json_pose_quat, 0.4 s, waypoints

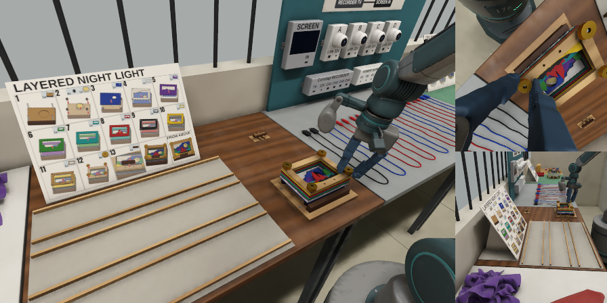R 371 -41 85, 9 11 -99, 66 74 13, 22. Base. Camera -65 399 503, 78 -21 -59, -22 -97 5
{"arm": {"position": [0.371, -0.041, 0.085], "rotation": [0.021, 0.354, 0.933, 0.064], "gripper": 0.022}, "base": [0.000, 0.000, 0.000]}

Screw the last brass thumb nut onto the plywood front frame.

{"arm": {"position": [0.375, -0.049, 0.084], "rotation": [0.048, 0.728, 0.683, 0.045], "gripper": 0.000}}
